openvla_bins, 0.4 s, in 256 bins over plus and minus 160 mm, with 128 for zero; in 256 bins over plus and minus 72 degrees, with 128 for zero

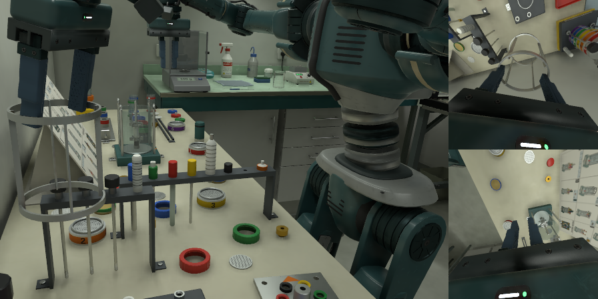R -155 -240 1070, -4 95 32, -94 7 -32, 20. L -191 -48 437, -25 91 34, -21 29 -93, 74. Base. Camera 449, 5 -95 -32

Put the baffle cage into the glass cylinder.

128 128 128 128 128 128 47 135 117 126 128 128 128 184 128 128 128
